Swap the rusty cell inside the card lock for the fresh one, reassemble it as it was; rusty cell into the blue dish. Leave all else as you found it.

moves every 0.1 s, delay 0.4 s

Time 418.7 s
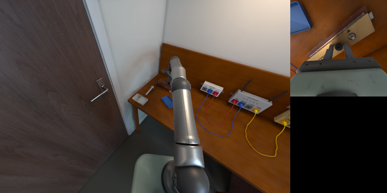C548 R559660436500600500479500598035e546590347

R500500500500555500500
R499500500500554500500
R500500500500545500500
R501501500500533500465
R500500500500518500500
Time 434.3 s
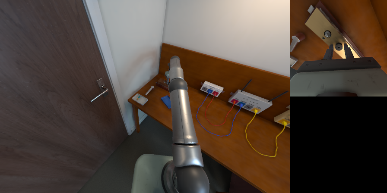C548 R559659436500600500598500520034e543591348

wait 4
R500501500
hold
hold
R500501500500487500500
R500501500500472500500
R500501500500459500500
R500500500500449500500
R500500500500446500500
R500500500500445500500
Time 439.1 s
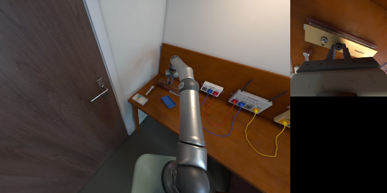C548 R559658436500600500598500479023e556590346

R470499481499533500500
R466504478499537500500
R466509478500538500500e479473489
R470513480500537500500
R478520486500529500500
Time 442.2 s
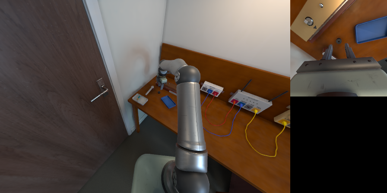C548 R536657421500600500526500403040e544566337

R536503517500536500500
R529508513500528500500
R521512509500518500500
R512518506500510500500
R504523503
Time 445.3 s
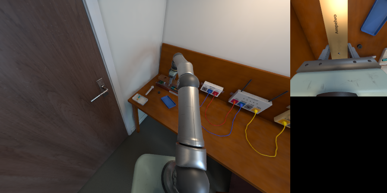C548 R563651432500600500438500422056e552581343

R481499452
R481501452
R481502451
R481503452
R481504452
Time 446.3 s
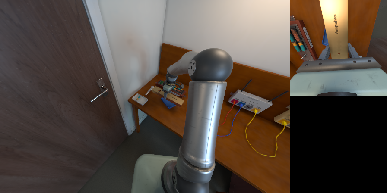C548 R543649383500600500438500422056e543538311

R492525480
R496528491
R499529497
R501525500
R501518500
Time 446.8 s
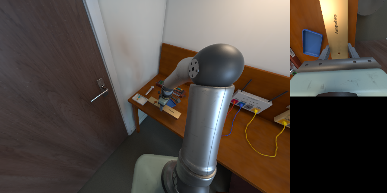C548 R534659362500600500438500422056e538532301

R500511500
R500507500
R500503500
hold
hold
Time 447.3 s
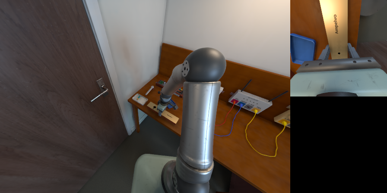C548 R534672360500600500438500422056e537537310

R500502500500500500516
hold
hold
hold
R500497500
R500491500
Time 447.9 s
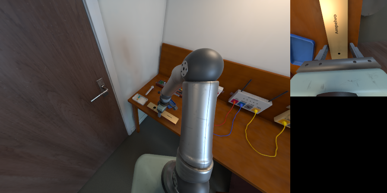C548 R534673360500600500438500422072e537538311

R501483500
R501474502
R506470508
R513471517
R521476526500500500460
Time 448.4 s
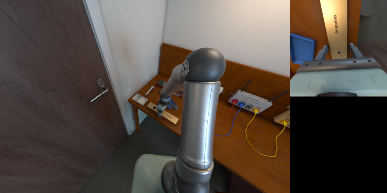C548 R534669360500600500438500422072e538536309

R527481533500500500460
R530487537500500500460
R531490539500500500482
R531493539
R532496539
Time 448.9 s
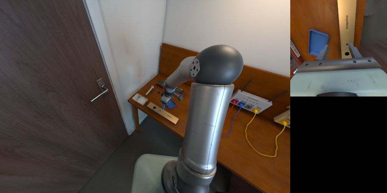C548 R541656369500600500438500422051e541533304

R532498539
R531499539
R531501539
R532504539
R530507536
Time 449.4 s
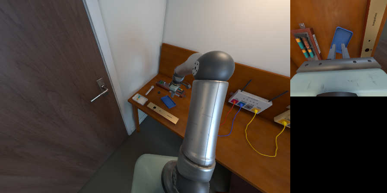C548 R558652390500600499438499422017e548541315

R525511531
R517512523
R509512512
R504508504
R501504501
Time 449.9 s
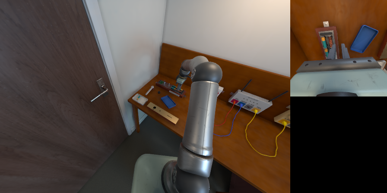C548 R575654411500600499438499422017e557557329

hold
hold
hold
hold
hold
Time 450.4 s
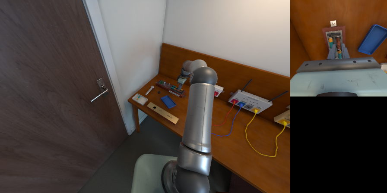C548 R579658416500600500438500422017e560566334

hold
R500505500
R501511500
R501514500
R500514500
R500511500
R500507501
hold
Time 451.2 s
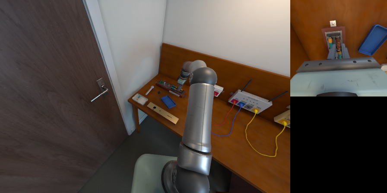C548 R579661416500600500438500422017e560567335

R500501500
R500500500500500500483
R500500500
hold
hold
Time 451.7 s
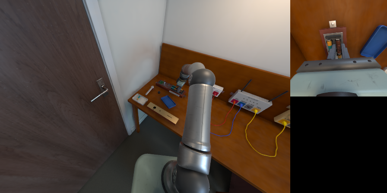C548 R579665416500600500438500422017e560569336

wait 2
R500496500
R500491500
R500484500
R500482499
R498478499500501500500
R495474496500503500500
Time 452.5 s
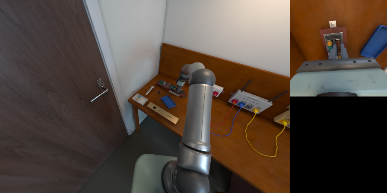C548 R579665416500600500438500422012e560568335

R488479488500511500500
R479486479500520500500e480473485
R469494472500527500500
R463501467499531500500
R463509464499534500500
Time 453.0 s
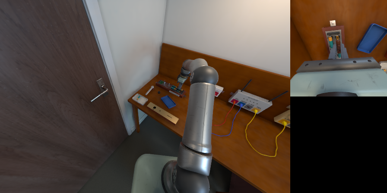C548 R578654415500600500436500423012e559563333

R464515466500534500500
R471520472500529500500
R479523480499523500500
R489521490499514500500
R496516497500505500500
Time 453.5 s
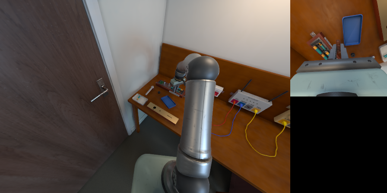C548 R561652400500600500406500465012e546548323

R499508499
hold
hold
hold
R500504500
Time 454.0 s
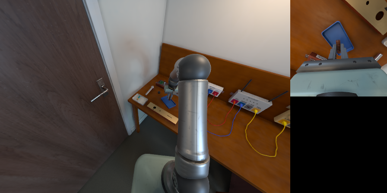C548 R552664390500600500400500500012e538547322

R500509500500501500500
R500515500
R500518500
R500516500
R500512500
R500509500
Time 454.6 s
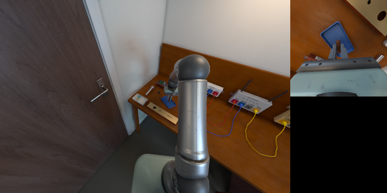C548 R552666390500600500400500501012e538548323

R501506500
R501503500
hold
R500502500
hold
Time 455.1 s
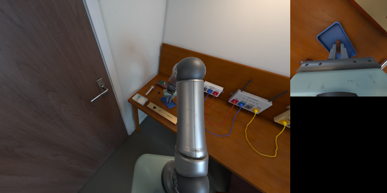C548 R551673390500600500400500501012e538552326

R500502500500500500512
hold
R500500500
R500493500
R500487500
R497482501
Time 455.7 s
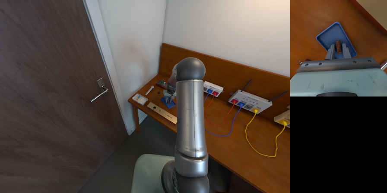C548 R551674390500600500400500501024e539552327

R491480502500501500500
R478482504500504500500
R464487506500507500500
R454491507500509500500
R450493508500511500500
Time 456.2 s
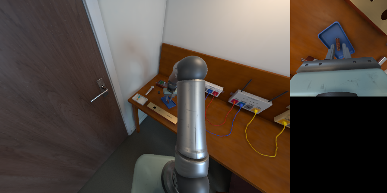C548 R550668390500600500400500501024e538550324

R449495509500512500500
R448497509500512500500
R448498509500511500500
R449499508500511500500
R449501508500512501500e470514501
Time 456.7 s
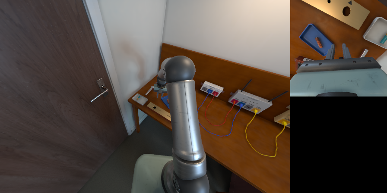C548 R528662394500600500402500518024e527548322

R449502508500512501500
R454504508500509500500
R462505507500507500500
R476508504500504500500
R489509502
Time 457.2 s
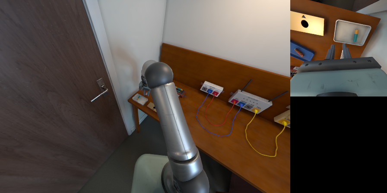C548 R499661399500600500408500539024e511554323

R496506501
hold
hold
hold
hold
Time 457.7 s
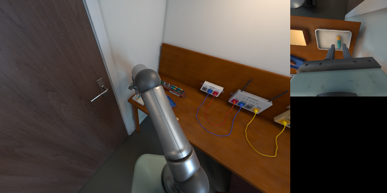C548 R485665402500600499412501547024e502562324

R500505499501501500500
R500512499
R499516499500501500500
R500517500
R500514500
R500509500
